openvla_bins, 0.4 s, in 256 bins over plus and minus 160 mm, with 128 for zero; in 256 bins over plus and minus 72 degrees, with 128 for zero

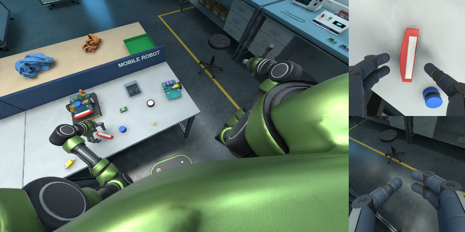R 419 -281 624, 36 -42 83, 90 39 -18, 14, tips 0 -16 146, 12 15 147, -12 14 147. L -472 118 746, 0 43 90, 26 -87 41, 56, tips 0 38 145, 12 -36 147, -12 -36 147. Base. Camera 1633, 0 -43 -90

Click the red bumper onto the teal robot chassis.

128 128 128 128 128 128 27 128 128 128 128 128 128 128 128 128 129 134 142 128 128 128 89 128 123 128 128 133 128 128 133 128 128 128 128
